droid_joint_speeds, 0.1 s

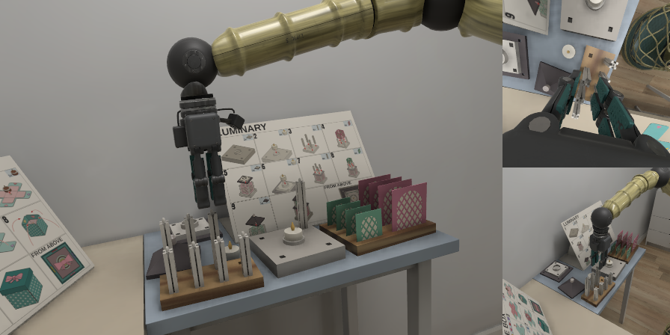R joints 118 5 76 93 118 78 -3, 639 232 168, 0 0 -100, -99 11 0, 30. Torso joints 495. Camera 30 365 335, 92 -33 -20, -36 -93 -10

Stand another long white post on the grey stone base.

[-0.06, -0.02, -0.06, 0.02, -0.07, -0.07, 0.02, 0.73, 0.000]
